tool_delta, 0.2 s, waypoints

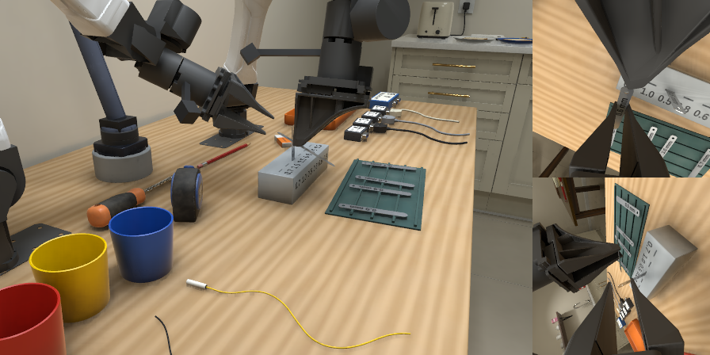R -3 171 632, 88 47 11, -46 89 -8, 24. L 51 190 614, -10 97 -20, 29 22 93, 12. Camera 292, 0 38 92, 100 -1 0

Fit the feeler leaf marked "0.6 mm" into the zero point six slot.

R504500511501500501500 L500500500500500500490
